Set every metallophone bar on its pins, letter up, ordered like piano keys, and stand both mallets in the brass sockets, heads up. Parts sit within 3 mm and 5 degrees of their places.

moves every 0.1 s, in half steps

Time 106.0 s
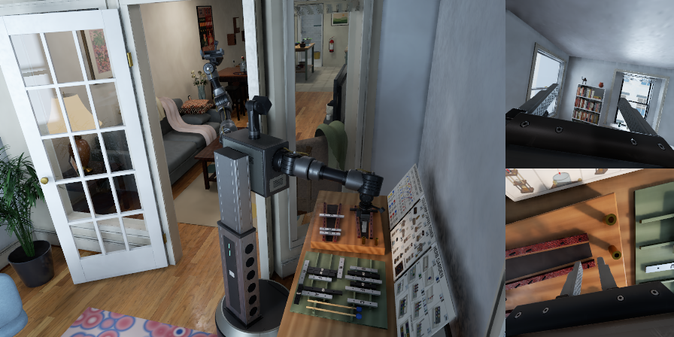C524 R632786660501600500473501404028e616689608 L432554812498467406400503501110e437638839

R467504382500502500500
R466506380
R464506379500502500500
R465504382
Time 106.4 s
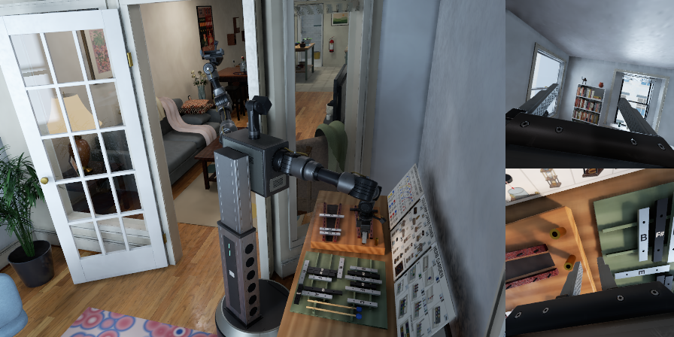C524 R626787637501600500472500404028e603685590 L433554812498467406400503501110e437638839

R465504382500502500500
R465504382e443480450
R467516387498502499500e448488459 Le504504500
R471536397
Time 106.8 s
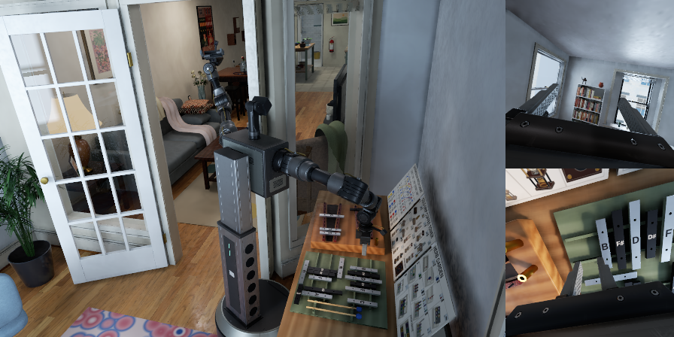C524 R619789615501600500471500404028e588679577 L432554812498467406400503501110e437639838

R480556427
R487570457
R494560489
R498532499
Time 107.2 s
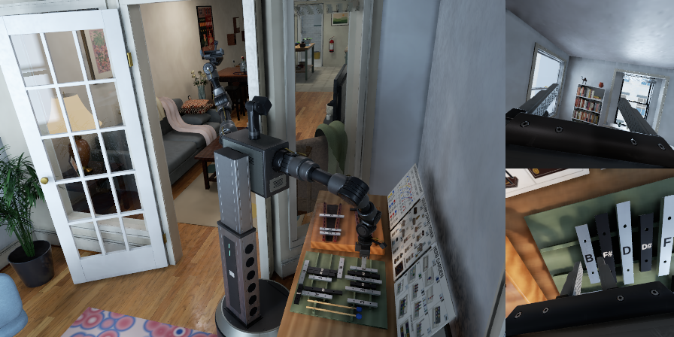C524 R618801607501600500471500404028e589681578 L433554812498467406400503501110e437638838

hold
hold
hold
R498514499502502501500
